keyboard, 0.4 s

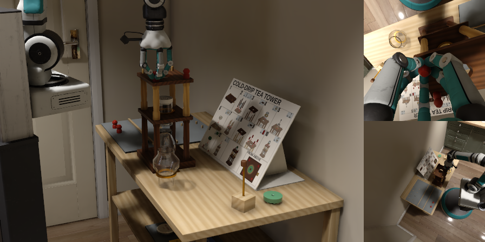R -86 373 1622, 0 100 0, 76 -1 65, 13, tips 0 -14 145, 14 -5 145, 9 12 146, -9 12 145, -14 -4 145. Base. Camera 715, 0 31 95, 100 0 0

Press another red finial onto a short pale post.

> r3 x13 thumb 0 -18 15 index 24 -9 24 middle 16 21 26 ring -16 20 25 little -25 -8 24
